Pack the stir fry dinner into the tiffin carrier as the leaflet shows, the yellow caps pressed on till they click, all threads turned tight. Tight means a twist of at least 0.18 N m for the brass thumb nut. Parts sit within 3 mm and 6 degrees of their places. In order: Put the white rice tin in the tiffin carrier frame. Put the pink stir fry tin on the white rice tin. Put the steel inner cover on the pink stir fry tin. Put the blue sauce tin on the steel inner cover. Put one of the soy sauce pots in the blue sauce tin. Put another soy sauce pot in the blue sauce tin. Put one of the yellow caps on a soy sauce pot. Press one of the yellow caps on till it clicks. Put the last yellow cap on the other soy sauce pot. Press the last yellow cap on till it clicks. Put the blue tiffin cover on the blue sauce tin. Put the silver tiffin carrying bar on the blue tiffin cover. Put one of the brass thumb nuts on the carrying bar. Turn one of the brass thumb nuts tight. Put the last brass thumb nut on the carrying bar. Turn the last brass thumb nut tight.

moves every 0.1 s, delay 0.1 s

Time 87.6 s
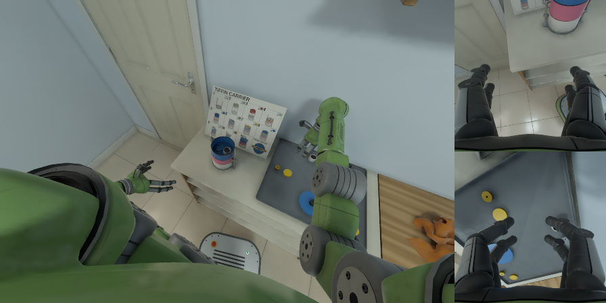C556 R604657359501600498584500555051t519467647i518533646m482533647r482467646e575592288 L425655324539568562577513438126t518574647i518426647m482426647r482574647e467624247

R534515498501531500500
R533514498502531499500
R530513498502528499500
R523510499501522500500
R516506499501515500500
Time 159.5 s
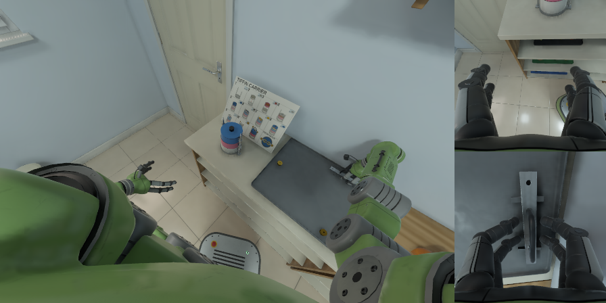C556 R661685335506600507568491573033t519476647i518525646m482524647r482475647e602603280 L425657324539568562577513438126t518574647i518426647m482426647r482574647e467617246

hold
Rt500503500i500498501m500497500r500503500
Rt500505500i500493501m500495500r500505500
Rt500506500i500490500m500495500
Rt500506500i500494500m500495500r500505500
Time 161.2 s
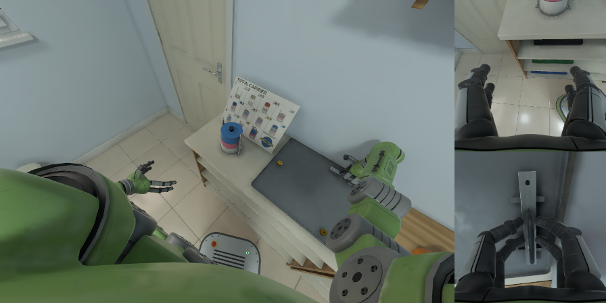C556 R661685335506600507568491573016t519483646i518515646m482516646r482484646e602603280 L425657324539568562577513438126t518574647i518426647m482426647r482574647e467617246

R496468497
R492470493e491501493
R484479486499500500500e485511487
R479490481
R480497482
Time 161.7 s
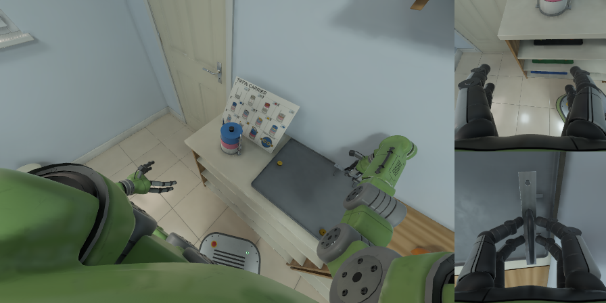C556 R658673332506600507568491573016t519483646i518515646m482516646r482484646e597605275 L425658324539568562577513438126t518574647i518426647m482426647r482574647e467617246

R486499487
R492499493
hold
hold
hold
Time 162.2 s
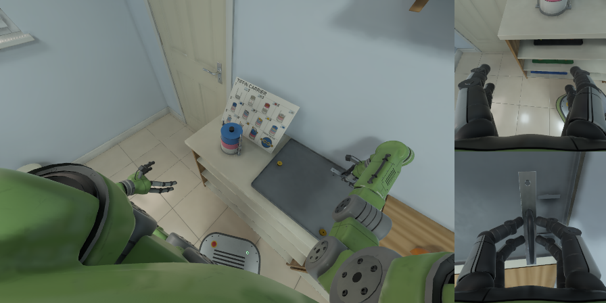C556 R652673326506600506568491573016t519483646i518515646m482516646r482484646e591610270 L425658324539568562577513438126t518574647i518426647m482426647r482574647e467617246

hold
hold
B501505495
B503515487
B505526477
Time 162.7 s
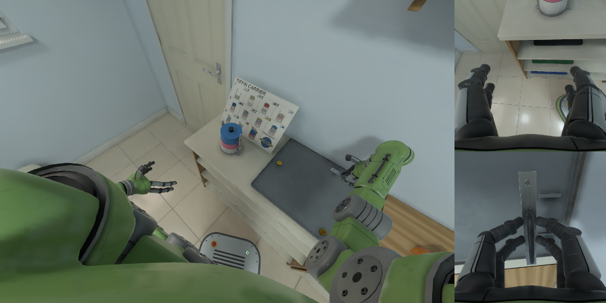C555 R651673327506600506568492573016t519483646i518515646m482516646r482484646e591610271 L425658324538568562577513438126t518574647i518426647m482426647r482574647e467617246

B507536468
B510545461
B512552455
B513557449
B514561445
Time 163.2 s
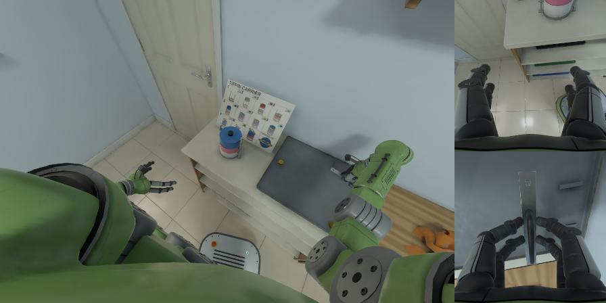C555 R651672327506600506568491573016t519483646i518515646m482516646r482484646e591610270 L425658324539568562577513438126t518574647i518426647m482426647r482574647e467617247

B515564444
B516564444
B515562445
B514558448
B512554452
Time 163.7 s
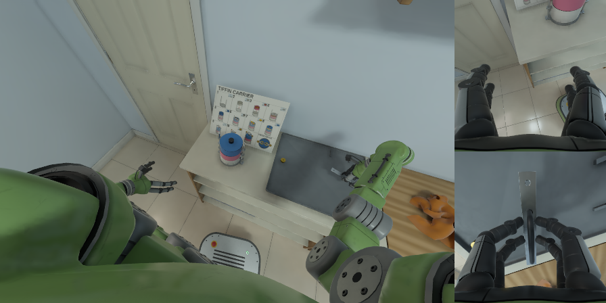C556 R652672326506600506568491573016t519483646i518515646m482516646r482484646e592610270 L426658324539568562577512438126t518574647i518426647m482426647r482574647e468617246

B511547458
B509538466
B506528474
B503519483
hold
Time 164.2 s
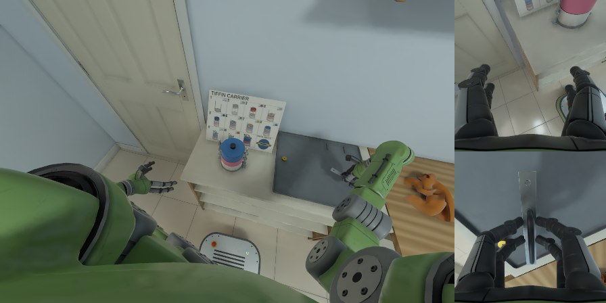C556 R652672326506600506568491573016t519483646i518515646m482516646r482484646e593610269 L426658323539568562577512438126t518574647i518426647m482426647r482574647e469617246

hold
hold
hold
hold
hold
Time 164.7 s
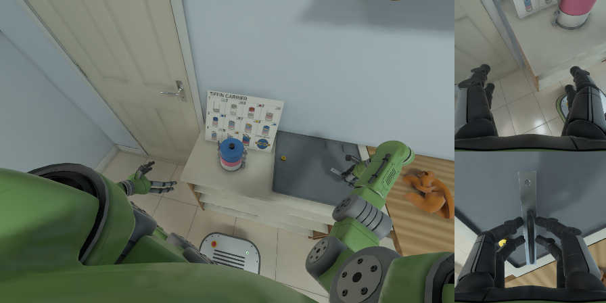C555 R651673327506600506568491573016t519483646i518515646m482516646r482484646e590610270 L425658324538568562577513438126t518574647i518426647m482426647r482574647e467617247

hold
hold
hold
hold
R488494507499491500500t500519491i500473487m500474487r500526487
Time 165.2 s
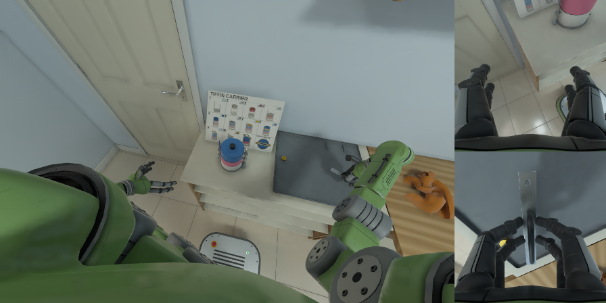C556 R652673326506600506568491573016t519483646i518515646m482516646r482484646e591610270 L425658324539568562577513438126t518574647i518426647m482426647r482574647e467617246

R475487516498482499500t500525487i500465480m500466480r500534480
R465482522498475499500t500526486i500464479m500465479r500535479
R460480524497471499500m500464479r500535479
R457479524497469500500
R457479524497468500500
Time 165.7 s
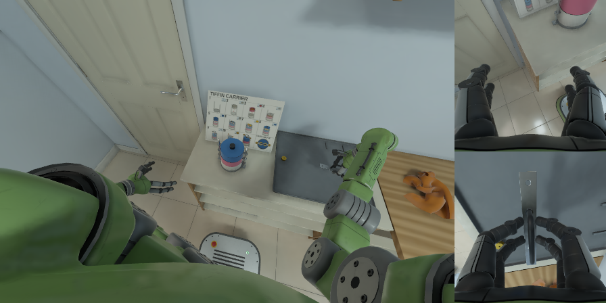C556 R636665336506600505533494594015t519484646i518515646m482516645r482484645e585609273 L425658324539568562577513438126t518574647i518426647m482426647r482574647e468617246

R457480522497468500500
R457479521497468501500
R456479520497468501500
R456479519498468501500
R455479517498469501500
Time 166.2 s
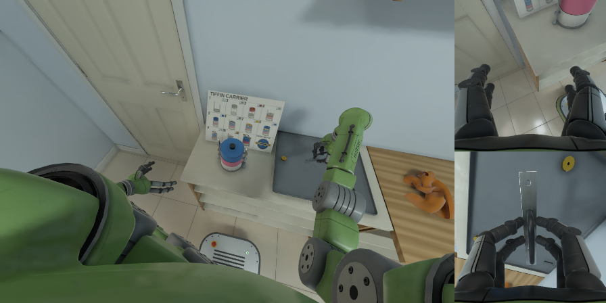C556 R613655348504600502474499596015t519484646i518515646m482516645r482484645e576605279 L425658324539568562577513438126t518574647i518426647m482426647r482574647e467617246

R455479516497469501500
R455479514497468501500e484491512
R455479513498468501500e484492512
R455480512498469502500e484490512
R454479511498469502500e483488512
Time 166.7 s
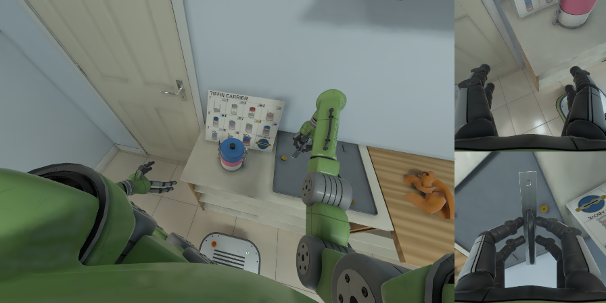C556 R586643357502600499420502560015t519484646i518515646m482516645r482484645e566600286 L425658324539568562577513438126t518574647i518426647m482426647r482574647e468617246

R454481509498468502500
R454482508498468502500
R454484507499469502500
R454486506499469502500
R453490504499469502500
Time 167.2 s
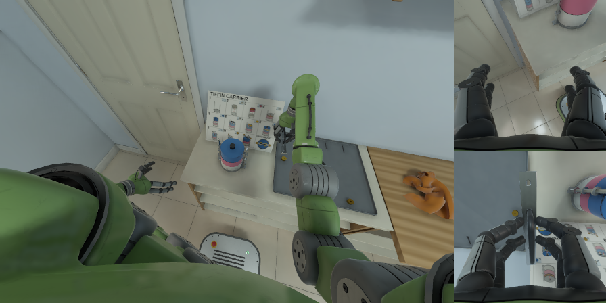C556 R561634362500600497400501504015t519484646i518515646m482516645r482484645e556594290 L425658324539568562577513438126t518574647i518426647m482426647r482574647e468617246

R453493502499469503500
R453496501499468503500
R452498500499468503500
R452498499499469503500
R452499498499469503500
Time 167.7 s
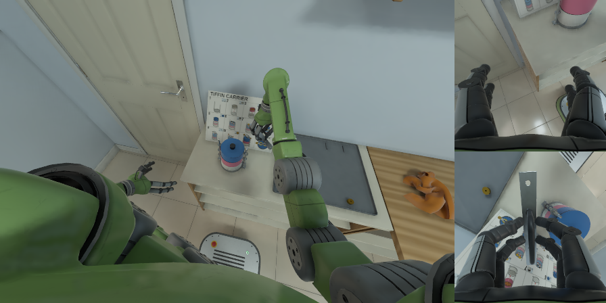C556 R537633363499600494412496452015t519484646i518515646m482516645r482484645e547592293 L425658324539568562577513438126t518574647i518426647m482426647r482574647e468617246

R452500496500469503500
R453502495500469503500
R457507494500472503500
R464511494500477503500
R478514495500486503500
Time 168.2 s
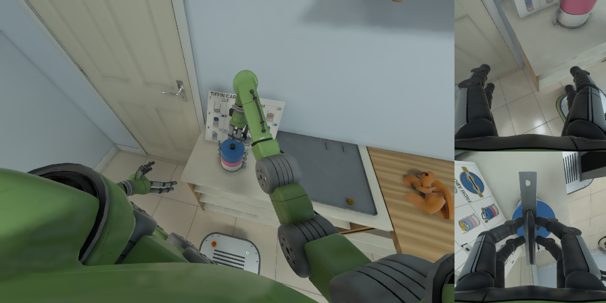C556 R511636361498600492455492411015t519484646i518515646m482516645r482484645e534594295 L426658324539568562577512438126t518574647i518426647m482426647r482574647e468617246

R491513497500494502500
R498508498500498501500
hold
hold
hold
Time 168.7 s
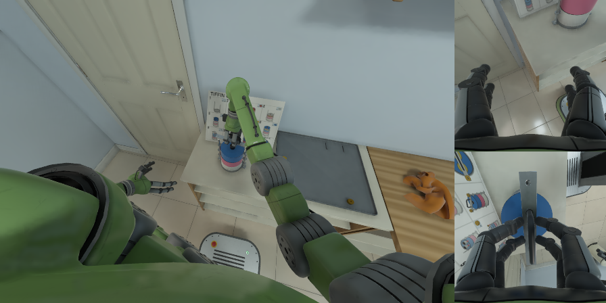C556 R508640361497600491460491409015t519484646i518515646m482516645r482484645e532597295 L426658324539568562577512438126t518574647i518426647m482426647r482574647e468617246

hold
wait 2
R503499499
hold
hold
Re502478494
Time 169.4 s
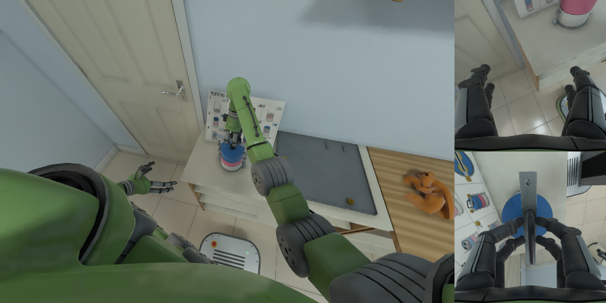C556 R508640361497600491460491409015t519484646i518515646m482516645r482484645e533597295 L426658324539568562577512438126t518574647i518426647m482426647r482574647e468617246

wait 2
R500502498
R500506499501500500500
R501507499
R501505498e500500499 Le500501500
R501504498e500498500
R501503499e500499501
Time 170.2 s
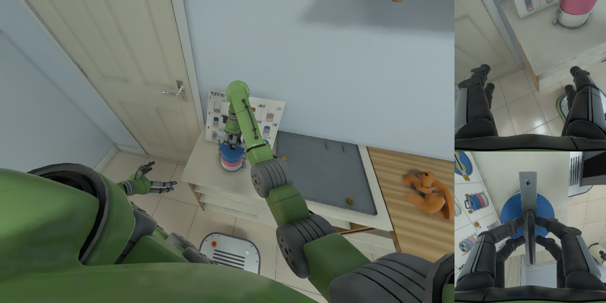C556 R508643361497600492460491409015t519484646i518515646m482516645r482484645e533599294 L425659324539568562577513438126t518574647i518426647m482426647r482574647e468618246

R501502499e500498500 Le500501500
R501501499e500497500 Le500502500
hold
R502500498
R501499499
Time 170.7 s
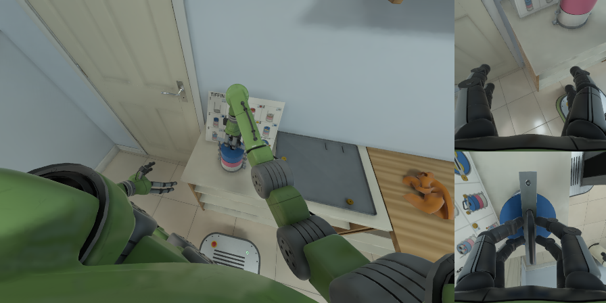C556 R508645361497600492460491409015t519484646i518515646m482516645r482484645e533599294 L426659324539568562577512438126t518574647i518426647m482426647r482574647e468619246

hold
R500499499
hold
R500499498
R501499497
hold
R501499499
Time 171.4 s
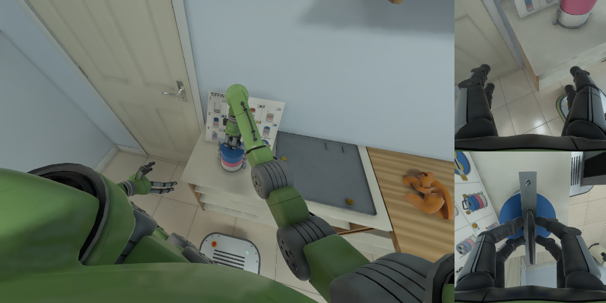C556 R508645361497600492460491409015t519484646i518515646m482516645r482484645e533599294 L426659324539568562577512438126t518574647i518426647m482426647r482574647e468619246

hold
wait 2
R501502499t500520491i500469484m500471485r500529485
R501505499t500516493i500474487m500475488r500524488
R501507498t500514495i500478490m500479491r500521491
R501506498500500500500t500512495i500480492m500482492r500518492
